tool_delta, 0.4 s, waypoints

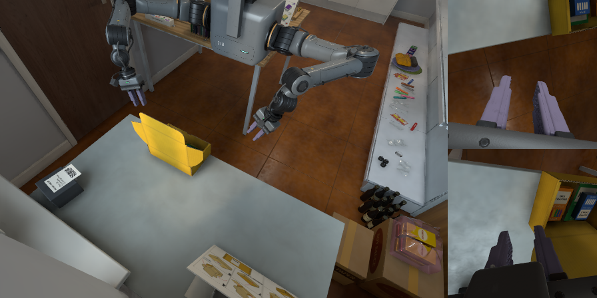R -345 744 833, 24 93 -28, 95 -29 -13, 30. L 170 724 648, -37 93 7, -59 -29 76, 30. Base. Camera 1705, 5 79 61, 100 -6 0

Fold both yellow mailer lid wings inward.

R451511497496505452500 L567521514502498525500 B500500500
